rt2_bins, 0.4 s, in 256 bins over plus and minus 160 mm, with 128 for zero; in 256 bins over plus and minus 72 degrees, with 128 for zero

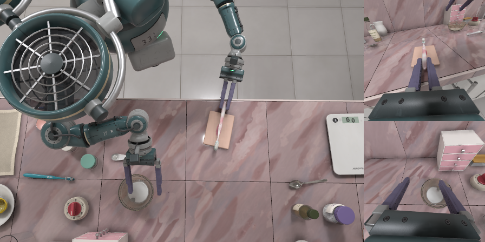R 430 -324 128, 61 -55 -57, -72 -68 -12, 80. L 403 75 38, 53 -81 -26, -84 -54 0, 12. Camera 513 -226 1012, -18 15 -97, 70 72 -2

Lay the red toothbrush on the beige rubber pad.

0 128 128 128 128 128 128 0 130 125 116 128 128 128 229
